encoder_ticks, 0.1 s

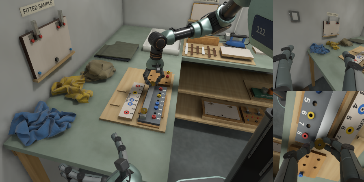R joints -21 49 108 46 -81 11, 329 -427 73, 0 1 -100, 100 5 0, 23, tips 0 -19 145, 12 20 146, -12 22 146. L joints 5 7 86 91 -51 2, 593 103 229, 63 -77 -7, -77 -63 -5, 126, tips 0 75 145, 12 -74 147, -12 -74 147. Torso joints 855. Base. Camera 525 388 635, -10 -79 -60, -99 11 3
1810,2604,3275,2567,1124,2170,23,0,-19,145,12,20,146,-12,22,146,2104,2129,3029,3083,1465,2067,126,0,75,145,12,-74,147,-12,-74,147,855,0,0,2048

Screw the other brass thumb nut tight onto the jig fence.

1811,2601,3276,2565,1124,2489,8,0,-10,142,12,13,144,-12,16,144,2104,2129,3029,3082,1465,2067,126,0,75,145,12,-74,147,-12,-74,147,855,0,0,2048
